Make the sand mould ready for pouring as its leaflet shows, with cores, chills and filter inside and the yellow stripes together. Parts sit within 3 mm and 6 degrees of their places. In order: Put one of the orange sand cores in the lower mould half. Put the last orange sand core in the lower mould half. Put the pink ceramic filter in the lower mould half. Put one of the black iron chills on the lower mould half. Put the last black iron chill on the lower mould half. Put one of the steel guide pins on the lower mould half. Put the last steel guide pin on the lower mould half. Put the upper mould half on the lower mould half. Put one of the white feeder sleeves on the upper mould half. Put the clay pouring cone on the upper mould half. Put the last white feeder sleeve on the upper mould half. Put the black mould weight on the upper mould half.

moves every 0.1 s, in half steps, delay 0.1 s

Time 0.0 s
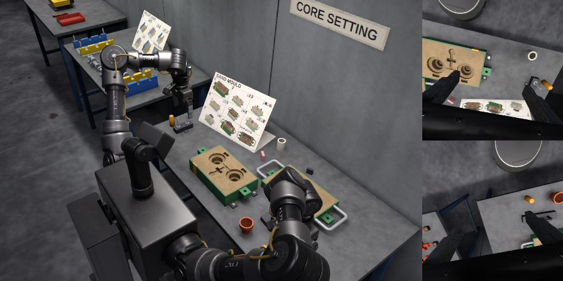C540 R555733407500600500444500583110e535658346 L463736586500600500444500583110e405659560

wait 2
L496500501
L489498506500500497500
L482498510499500496500
L475498513499498493500
L467500514499498493500
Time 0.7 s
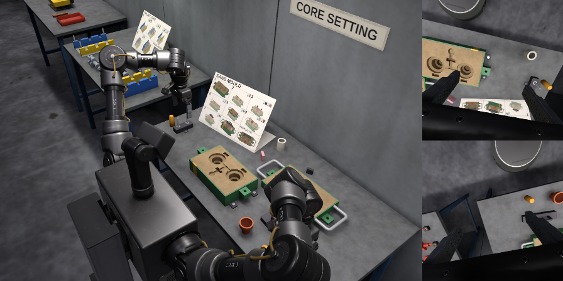C540 R555733407500600500444500583110e535658346 L461736587501600500444501583110e403660560

L461502516498498491500e449510501
L457502517498500488500e442514499
L453506518497500487500e433520500
L450512518496502485500e426532504
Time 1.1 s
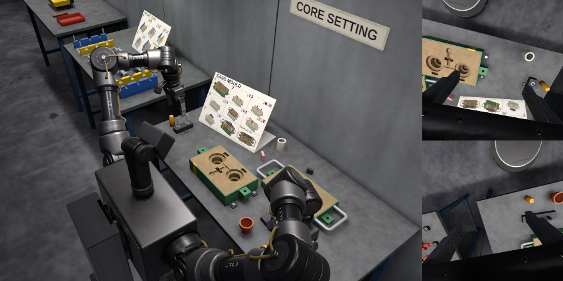C540 R555733407500600500444500583110e535658346 L455736590507600499443505582110e394662560

L449518516494502484500e423538504
L450526512495504481500e419548505
L455532508494506479500e420556506
L461538503492508478500e422566509
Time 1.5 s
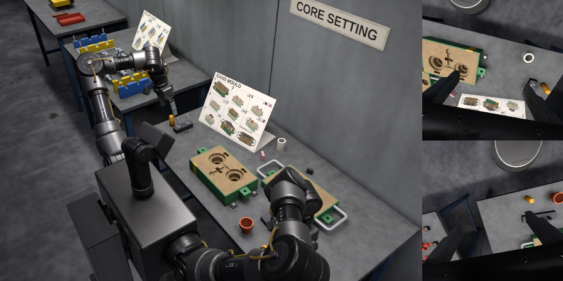C540 R555733407500600500444500583110e535658346 L445739593518598496445514583110e379669561

L469548497491510476500e425576512
L482554491493514475500e432584515
L494562484491518474500e441594517
L509566477490522472500e452604521
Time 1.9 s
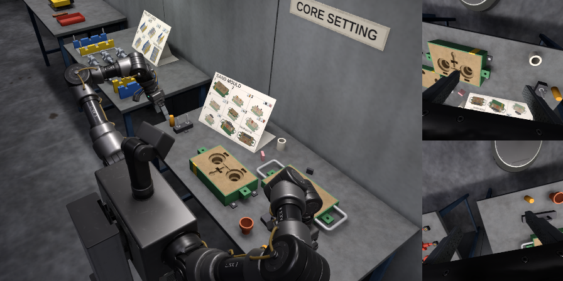C540 R555733407500600500444500583110e535658346 L439748593533594489454526585110e364683563

L523568468490526472500e466608525
L541568459492530471500e483610530
L558566447493536472500e498612535
L573562438494540471500e519612539
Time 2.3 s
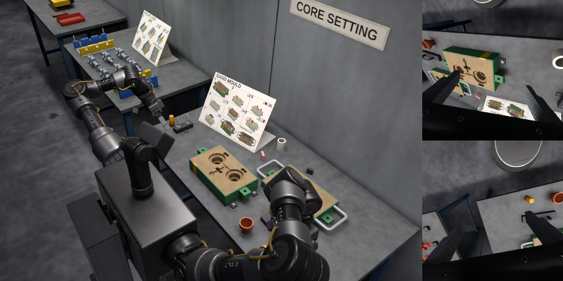C540 R555733407500600500444500583110e535658346 L443761587547585476475539589110e357703568

L585554427496544470500e537610542
L595544417499548470500
L601534409502552470500e570584544
L602524401504556471500e586570546
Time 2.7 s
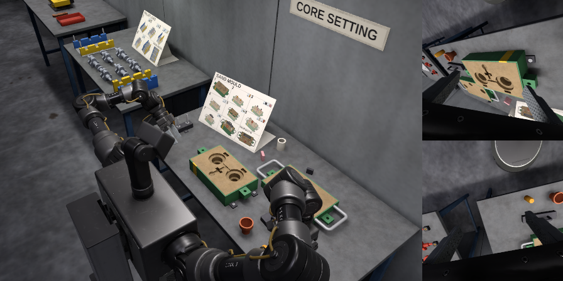C540 R555733407500600500444500583110e535658346 L458771574554574460508543590110e363724576

L603510395510558471500e600552543
L599502390514560473500e613536540
L589494391517560473500e617516536
L578490390518562475500e623498531
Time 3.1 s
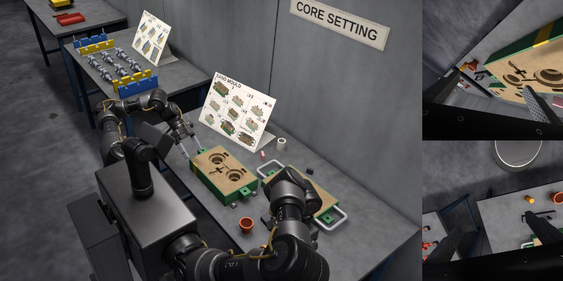C540 R555733407500600500444500583110e535658346 L477774555548567444549533581110e382735584

L565488393522562477500e621480522
L554486399526562478500e625462517
L542488406530560480500e620446508
L532490417533558483500e617430500
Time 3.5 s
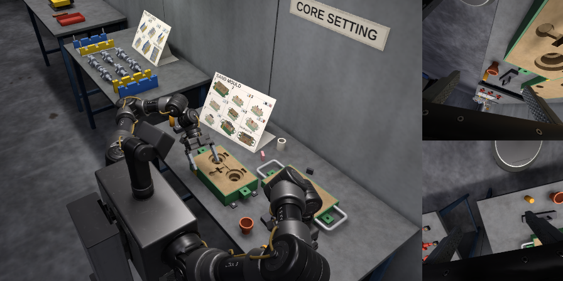C540 R555733407500600500444500583110e535658346 L491773534534569436581512557110e405732589

L520494427534556485500e608420489
L511496441537554488500e600414483
L504498455536550491500e589412476
L500500469538546492500e580408468
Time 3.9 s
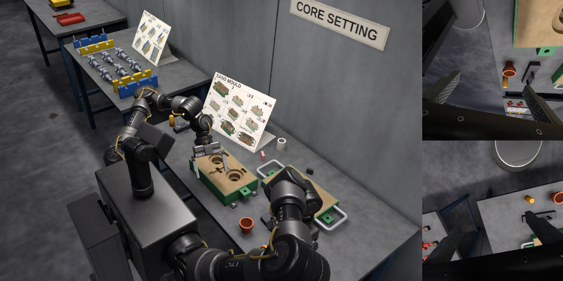C540 R555733407500600500444500583110e535658346 L496771520518580443597494523110e426718588

L498500481536544494500e568404463
L494500492537540495500e557404459
L491500502536536496500e547408454
L489498509534532498500e539412450
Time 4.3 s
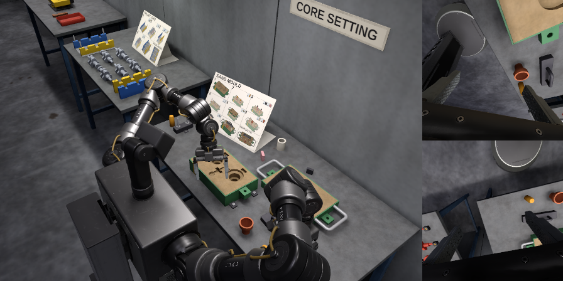C540 R555733407500600500444500583110e535658346 L495771516508592461599488491110e440700581

L490498516531528500500e532420451
L491496520530524502500e526426453
L491494523527520501500e520434452
L491492523526518500500e516442456
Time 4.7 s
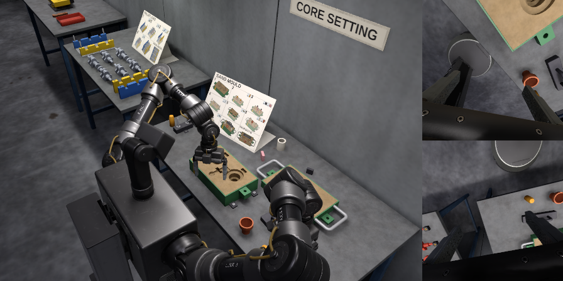C540 R555733407500600500444500583110e535658346 L494771518502598480595491470110e447685572

L492492522521514501500e513452459
L492494519518512500500e509460467
L496494517514508501500e507468474
L496496514511506501500e505478481
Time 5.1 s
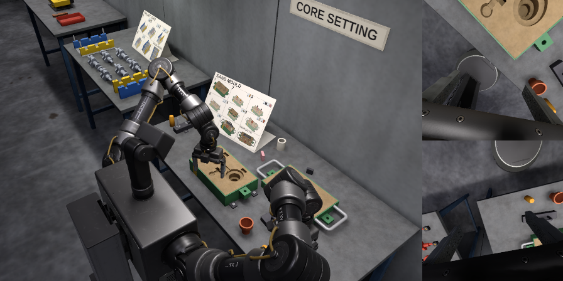C540 R555733407500600500444500583110e535658346 L492770522501600494591497460110e449675564

L498496510507504502500e504486486
hold
hold
hold
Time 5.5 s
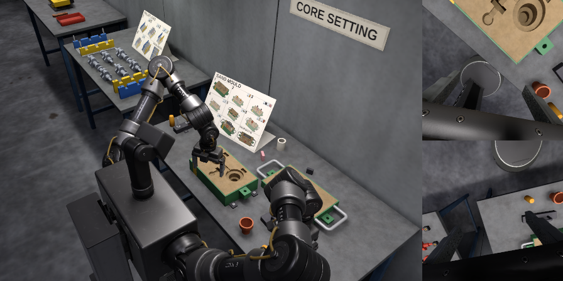C540 R555733407500600500444500583110e535658346 L491769524500600500590500457110e449672562

R483500496
R466500489
R445500483
R437498480
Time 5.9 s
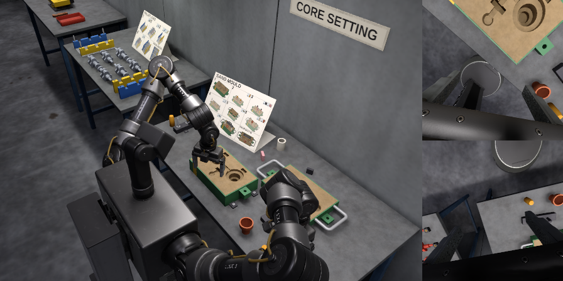C540 R551733406500600500444500583110e534658344 L492769524499600500590500457110e449672562

R442498483
R456500487
R475500495
R490500498
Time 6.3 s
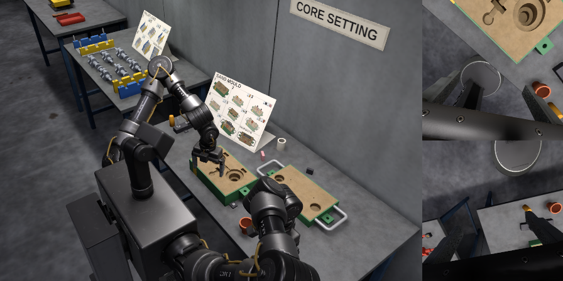C540 R541733403501600500444500583110e530658339 L491769524500600500590500457110e450672562

hold
hold
hold
hold
R500500500503498500500
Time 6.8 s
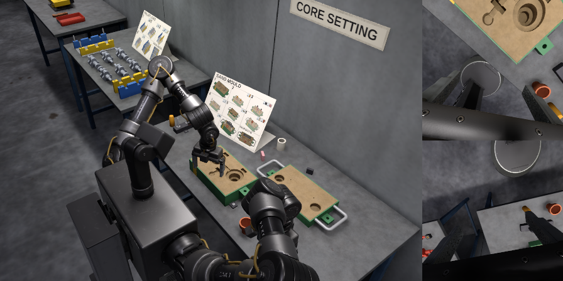C540 R541733403500600500444500583110e529659338 L491769524500600500590500457110e450672562

R503500500506496501500
R507500499510492502500
R509500498513490503500e499522470
R512500498518486503500e494530461
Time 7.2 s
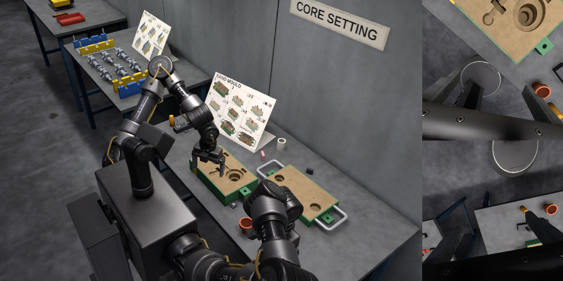C540 R541733403499600504441496581110e530661336 L491769524500600500590500457110e450672562

R513500500523482502500e493538454
R517500502528476503500e498550447
R521500503533472502500e500558443
R524502507537468501500e502570439
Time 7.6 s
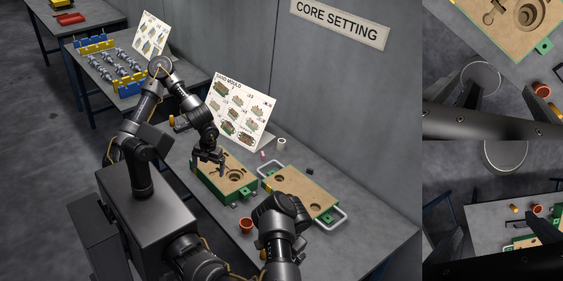C540 R544733403495598519431483571110e529668328 L491769524500600500590500457110e449672562

R526502510542466497500e505582439
R525504515546462493500e510594443
R526504520548458489500e517602448
R530506527553454485500e524614454
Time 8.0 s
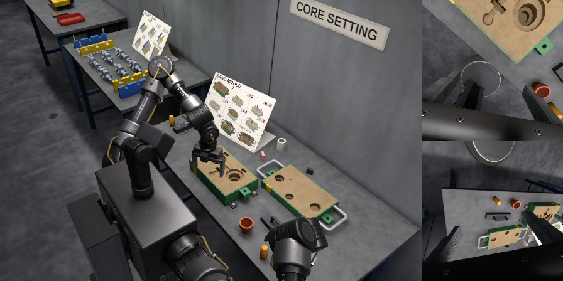C540 R549733405490589544417468545110e530683316 L491769524500600500590500457110e449672562

R531510534554452481500e532622466
R531514544558452476500e536626481
R526518551554452471500e544624497
R520524556550454469500e547616510
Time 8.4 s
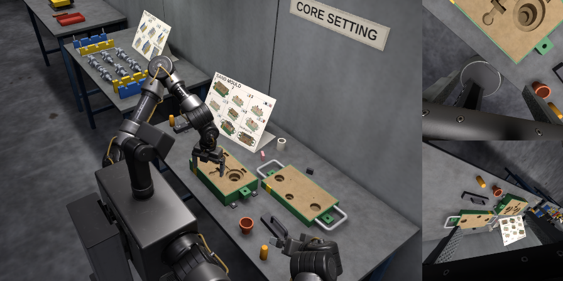C540 R555736412482570569405470505110e536705309 L492769524500600500590500457110e449672562

R513534560543454467500e553602527
R504542561535456466500e552588532
R495552563526460466500e551570541
R485558561518460465500e552554548
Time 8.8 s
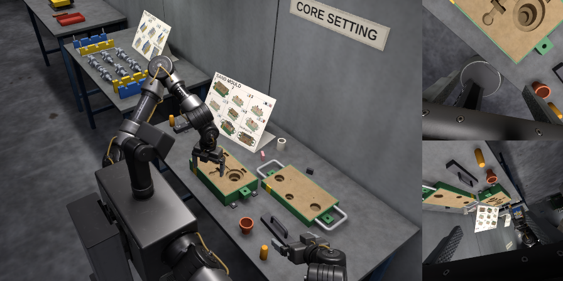C540 R557742423472555579405494470110e545725313 L492769524500600500590500457110e449672562

R477564560512458464500e552538553
R472564557510456461500e555528558
R468566555507456461500e552518561
R464564550505454459500e552508563
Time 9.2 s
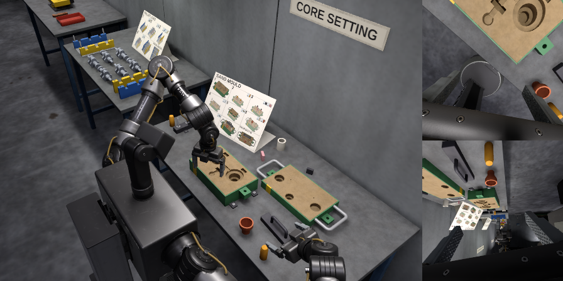C540 R552754434463556575418519446110e555734323 L491769524500600500590500457110e449672562

R461562547504450458500e550494568
R463562540503448456500e551488572
R465562534502448455500e548478572
R469562523499446454500e543468571
